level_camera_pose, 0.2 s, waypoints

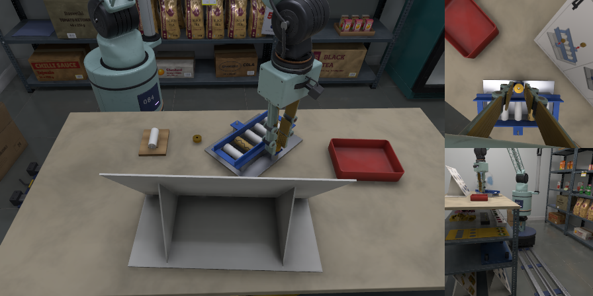R 154 574 595, 0 100 0, -80 0 -60, 33. Base. Camera 1495, 0 71 70, 100 -1 0
R538644399500600500420500440033 B500500500

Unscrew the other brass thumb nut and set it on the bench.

R539644399500600500400500502033
